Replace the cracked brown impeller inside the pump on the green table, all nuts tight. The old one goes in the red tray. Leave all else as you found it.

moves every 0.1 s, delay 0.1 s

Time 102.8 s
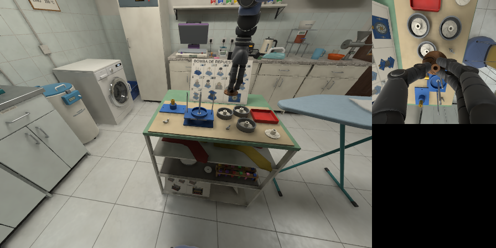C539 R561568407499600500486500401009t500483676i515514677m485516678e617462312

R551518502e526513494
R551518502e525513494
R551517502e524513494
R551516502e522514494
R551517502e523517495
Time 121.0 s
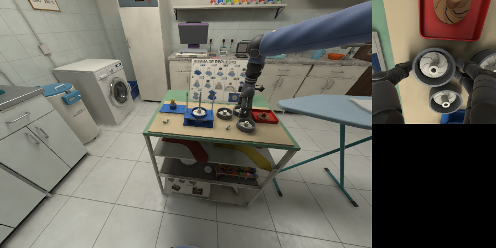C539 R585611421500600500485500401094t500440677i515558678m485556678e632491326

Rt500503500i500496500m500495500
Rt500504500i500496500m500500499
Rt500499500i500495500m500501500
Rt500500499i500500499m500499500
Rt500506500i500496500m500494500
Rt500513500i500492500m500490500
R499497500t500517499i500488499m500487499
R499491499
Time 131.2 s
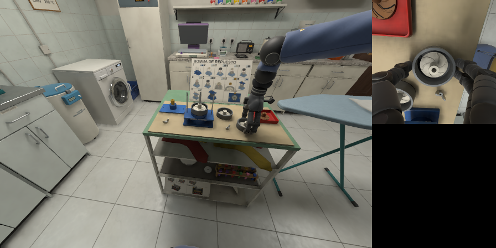C539 R579611386500600500485500401094t500439677i515557678m485556678e647488309

Rt500504500i500495500m500495500
Rt500499500i500495500m500499500
Rt500502500i500498500m500498500
Rt500509500i500494500m500493500
Rt500515499i500490499m500489499
Rt500516499i500489499m500488499
R499497499t500517499i500487499m500486499
R499490499i500487499
R499482499
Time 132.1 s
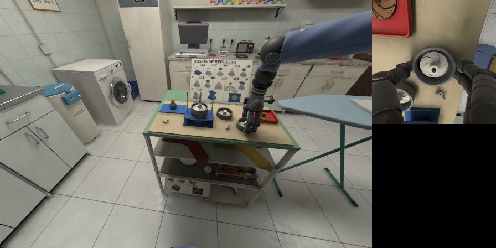C539 R579609386499600500485500401088t500442677i515553678m485553678e648488308

R499470499
R498461499
R498454499e493480488
R497450499e490477487
R493447501e487476490
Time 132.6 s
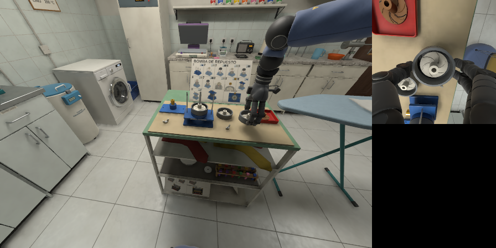C539 R579592386499600500485500401087t500442677i515553678m485553678e645478302

R486448503e482477495
R474453506e475478504
R462462509e464472508
R454472511e456470511
R449478512e457478515
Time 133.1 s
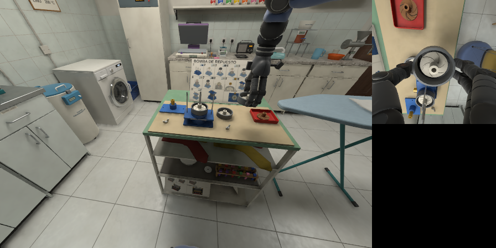C539 R567569390500600500485500401087t500442677i515553678m485553678e629463303

R448484512e462489520
R448486513e464493522
R450487513e464494522
R451486512e465496520
R456487510e468497517
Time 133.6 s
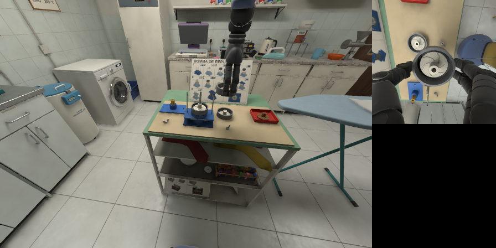C539 R538561398500600499485500401087t500442677i515553678m485553678e608458313

R459490509e470499516
R462494509e472500516
R463498509e474503516
R470504507e481506515
R480511504e490508513
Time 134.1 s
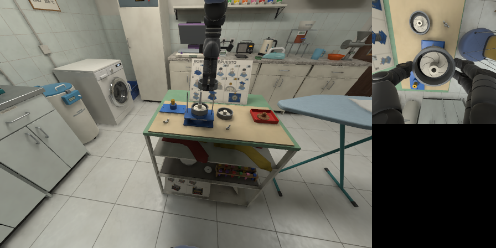C539 R519559403500600500485500401087t500442677i515553678m485553678e593457321

R490511501
R496507499
R499502499
hold
hold
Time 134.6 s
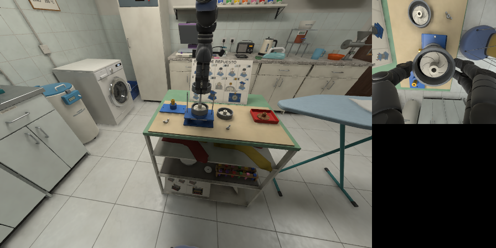C539 R517563404500600500485500401087t500442677i515553678m485553678e592459323

R498503499
R497507500
R498508500
R498507499
R499508499
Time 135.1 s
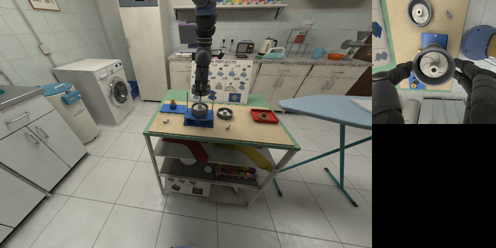C539 R516567404500600500485500401087t500442677i515553678m485553678e593461325

R499510499
R500514499
R500517499
R500521499
R499523499
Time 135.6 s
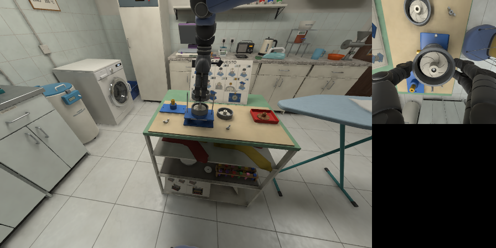C539 R517576404500600500485500401087t500442677i515553678m485553678e595466328

R499522499e502511509
R499519499
R499514499
R499511499
R499508499
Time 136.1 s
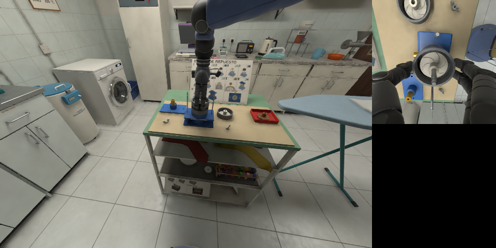C539 R517586404500600500485500401087t500442677i515553678m485553678e596470332

R499505499501499500500
R498502499500493500500
R498500499500489500500
R499499499500498500500
R500499499500508500500
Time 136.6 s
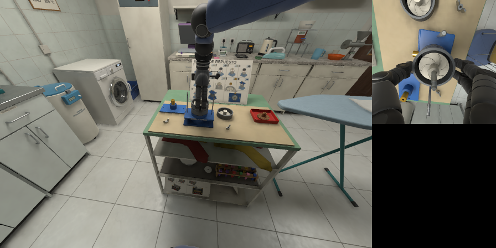C539 R517587404500600500493500400087t500442677i515553678m485553678e597471332

R500499500500509500500
hold
R498499499
hold
Rt500512500i500490500m500490500
Rt500504500i500497500m500497500
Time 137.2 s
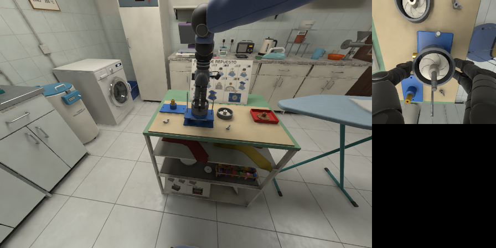C539 R517587404500600500485500401091t500441676i515554678m485554678e597471333

R499498499t500499500i500501500m500501500
Rt500498500i500502500m500502500
R499497499t500497500i500503500m500503500
R499491499t500496500i500504500m500504500
R499483499t500494500i500508500m500508500
R498475499t500497500e494488492
R499470499t500499500i500504500m500504500
R504469500t500499500i500503500m500503500
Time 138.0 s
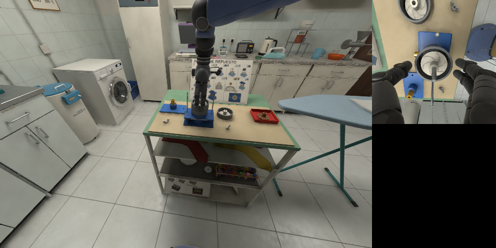C539 R516580404499600500485500401104t500435677i515562678m485562678e595466329

R510473502
R518485504m500502500
R525497506
R531507508
R535511509e517507498
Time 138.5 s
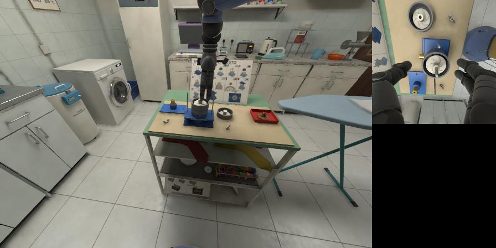C539 R526572406499600500485500401107t500434677i515564678m485564678e601465325

R540515510e519508498
R544518511
R544523512
R541528511
R533532509
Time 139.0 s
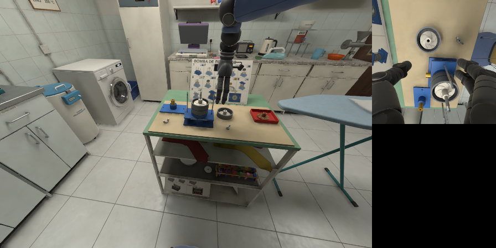C539 R548582412499600500485499401107t500434677i515564678m485564678e613471325

R522533505e513518508
R512530502e508516509
R505523501501500499500e510520510
R502516500e511521510
R500509499e509517508
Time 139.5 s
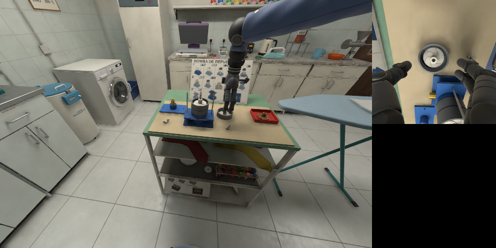C539 R557599415500600500485500401107t500434677i515564678m485564678e619481328

Re504510505
hold
hold
hold
R499504500
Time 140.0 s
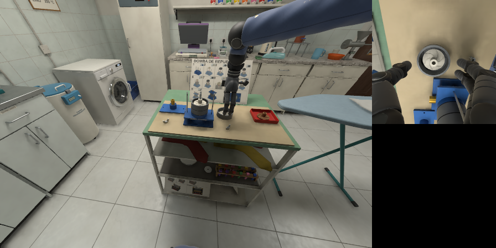C539 R557600415500600500485500401107t500434677i515564678m485564678e620482329

R499509500
R500513500
R500514499
R499514499
R499513499t500505500i500496500m500496500
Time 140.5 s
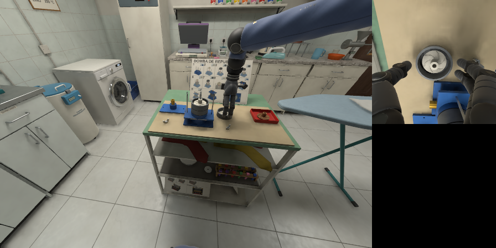C539 R557606415500600500485500401107t500434677i515564678m485564678e621486331

R499510499t500506500i500495500m500495500
R499506499
Ri500495500m500495500
Ri500495500m500495500
Rt500501500i500495500m500495500
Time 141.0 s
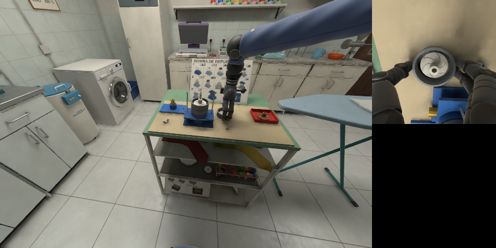C539 R557610415500600500485500401095t500440677i515558678m485558678e621488332

Rt500503500i500495500m500495500
R499499499t500504500i500495500m500495500
Rt500499500i500501500m500500499
Rt500504500i500496500m500496500
Rt500511500i500492500m500492500
Rt500516499i500488499m500488499
Ri500488499
R499497499t500517499i500486499m500486499
R499491499
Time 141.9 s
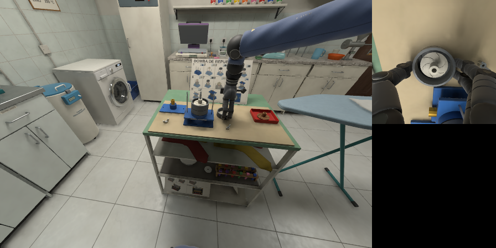C539 R557610415500600500485500401088t500443676i515553678m485553678e622488332

R499483499
R499473499e495488495
R499466499e494484492
R498459499e493482491
R498455499e493481490
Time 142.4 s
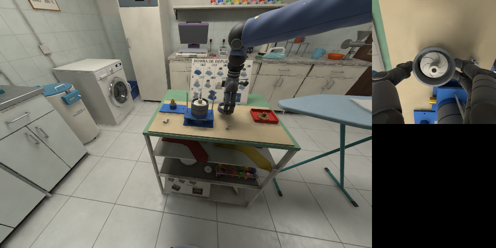C539 R557596415500600500485500401087t500443677i515553678m485553678e620481328

R499453499e491480490
R498452499e489480490
R493451497e486479490
R486451495e482478491
R473459492e473474492
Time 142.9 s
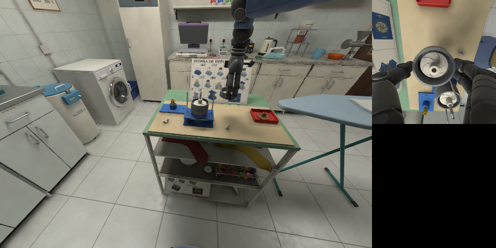C539 R555572414500600501485501401087t500443677i515553678m485553678e614469321

R462468490e467473492
R456479488e470482498
R457487487e478492503
R459493488e483497507
R462496489e485499507
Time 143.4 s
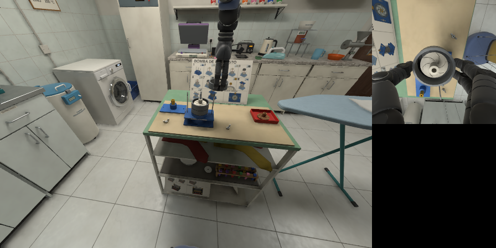C539 R534561409501600500485501401087t500443677i515553678m485553678e600460320

R464497489e485500507
R465497489e485501507
R469499491e487502507
R475501492e490503507
R486503495e496504506
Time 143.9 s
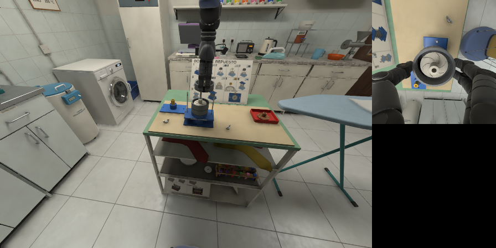C539 R518561404501600500485500401087t500443677i515553678m485553678e593459322

R495504498e501505505
Re502504504
hold
hold
hold
hold
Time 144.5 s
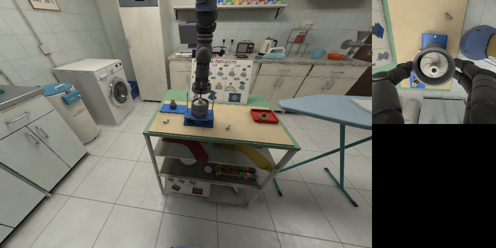C539 R517563404500600500485500401087t500443677i515553678m485553678e593460323

R499499499
hold
R499499499
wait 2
R499503499
R499507499
R499508500
R499507499
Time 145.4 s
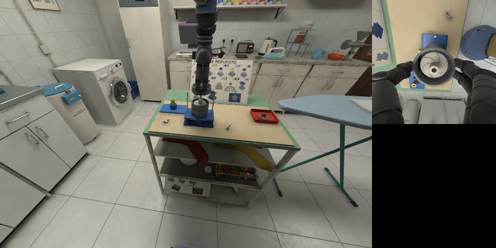C539 R517566404500600500485500401087t500443677i515553678m485553678e593461325

R499507499
R499510499
R499516499
R499521499
R499520499e503511509
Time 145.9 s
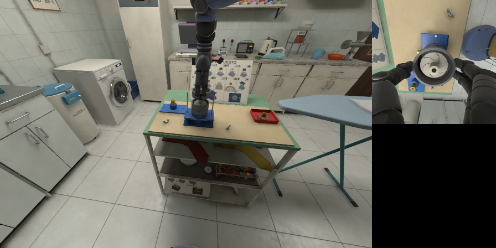C539 R517573404500600500485500401087t500443677i515553678m485553678e595465328

R499516499e502508507
R498511499e502507506
R499507499500499500500e501506505
R499503499500493500500e500502502
R499500499500489500500
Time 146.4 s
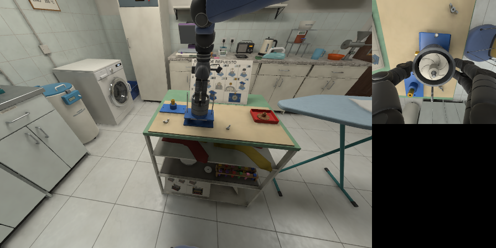C539 R517580404500600500487500401087t500443676i515553678m485553678e596467330

R499500499500498500500
R499500499500508500500
R499500499500508500500
R499500499500504500500
hold
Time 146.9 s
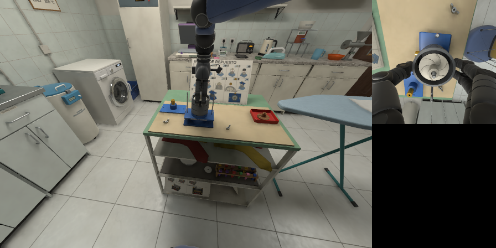C539 R517580404500600500485500401087t500443676i515553678m485553678e596468330

hold
R499499499t500512500i500490500m500490500
Rt500504500i500497500m500497500
Rt500499500i500501500m500501500
R499498499t500498500i500502500m500502500
R499491499t500497500i500503500m500503500
R499483499t500496500i500504500m500504500
R498475498t500494500i500508500m500508500
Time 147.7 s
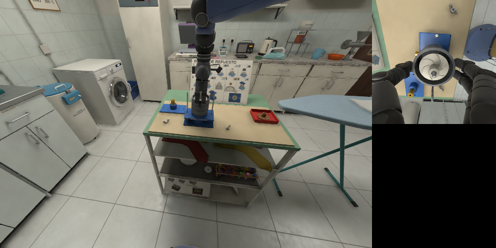C539 R517578404500600500485500401094t500440677i515556678m485556678e596467329

R498470499t500496500e492487490
R495468501i500504500
R492472504t500508500i500495500m500495500
R487480508t500516500i500488500m500488500
R483489511t500513500i500488500m500488500
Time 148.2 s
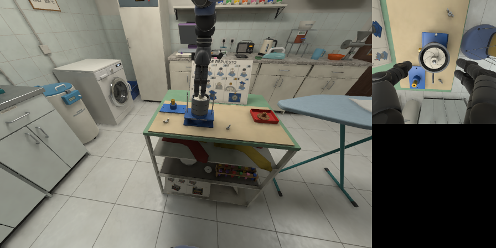C539 R515563405500600500485500401097t500440677i515560678m485560678e590460325

R481495513i500488500m500488500
R480499513i500488500m500488500
R478502514t500504500i500488500m500488500
R475503517t500511500i500488500m500488500
R473504519t500512500i500488500m500488500
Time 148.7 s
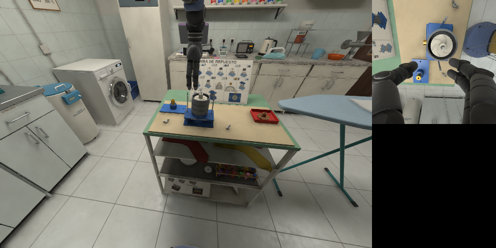C539 R505563413500600500485500401066t500452677i515541678m485541678e577462331

R471505519t500512500i500488500m500488500e466509514
R470505519t500512500i500495500m500494500e465509513
R470504520t500511500i500495500m500495500
R472506520t500505500i500496500m500496500
R472510519i500498500m500499500
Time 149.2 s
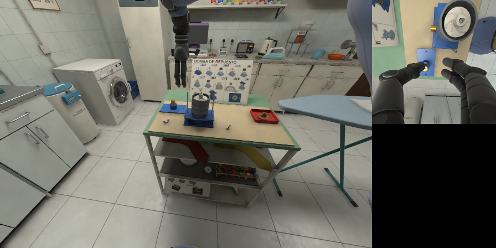C539 R490566424500600500485500401035t500471677i515528678m485528678e558467337

R474514518t500506498i500494499m500495499
R476519517t500504499i500497499m500498499
R481524513t500508498i500494498m500494499
R485527509t500498501i500502501m500501501
R491526505i500503501
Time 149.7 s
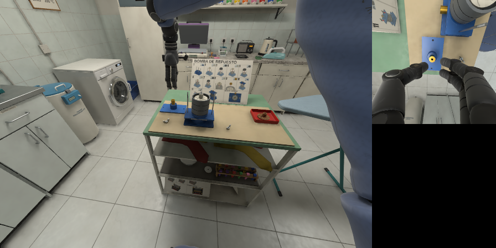C539 R478577434501600500485500401023t500477675i515522677m485523677e546477344

R495525502
R498521500
R499517499
R500512499
R500509499
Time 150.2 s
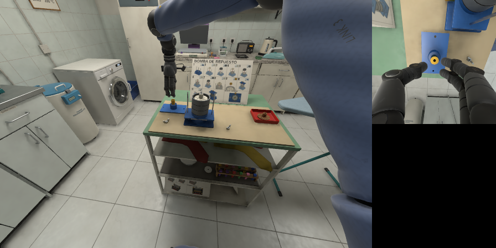C539 R477588435500600500485500401030t500473676i515525678m485525678e547483348

R499507499
R499505499
R499502499
hold
hold
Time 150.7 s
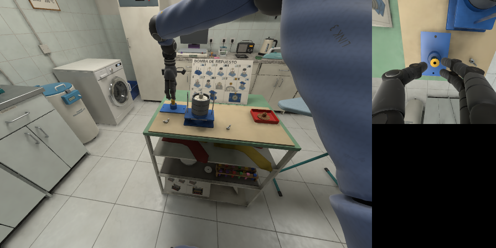C539 R477591435500600500485500401030t500473676i515526678m485525678e548484349

R500504499
R501509499
R500513499
R500513499t500504500i500496500m500495500
R499511499500500500500t500505500i500495500e499507504
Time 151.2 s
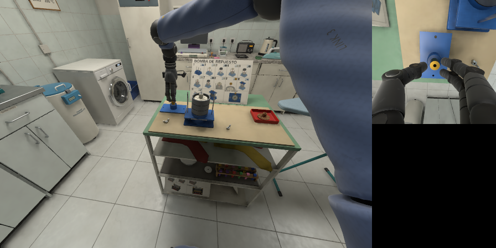C539 R477596435500600500485500401028t500474676i515525678m485524678e549487351

R499508499t500505500i500495500m500494500
R499504499t500505500i500495500m500494500
Rt500505500i500495500m500495500
Rt500505500i500495500m500494500
Rt500499500i500495500m500499500
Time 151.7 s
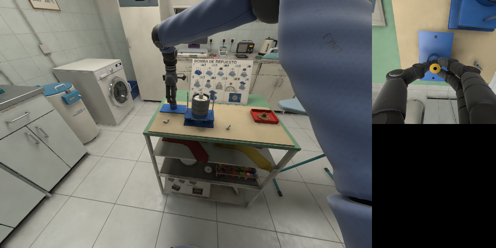C539 R477599435500600500485500401015t500480677i515517679m485517679e549487352

Rt500503499i500498499m500496499
Rt500509497i500495498m500493497
Rt500513495i500493497m500491496
Rt500510496i500495498m500493497
R499498499i500494497m500492497
R499492498
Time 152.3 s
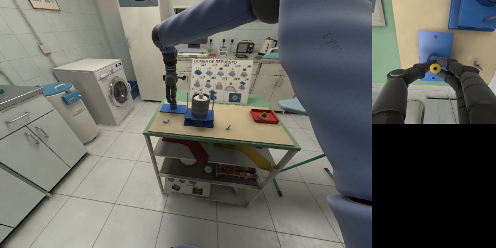C539 R477599435500600500485500401012t500482676i515517678m485517678e549487352

R499484499500498500500i500493498m500491497
R499474499500486500500
R499467498500472500500
R503458495500462500500t500510497
R509452492500457500500t500511496i500492497m500490496
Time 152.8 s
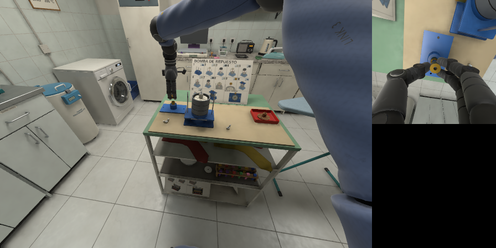C539 R477587434500600500513500401012t500482676i515516678m485517678e546477345

R518453485500455500500t500512495i500491496m500489496e502458467
R526461477500455500500t500513495m500488496e513458465
R534469472500455500500e524461465
R538477469499455500500i500491497e528466465
R540482468499455500500e527468464
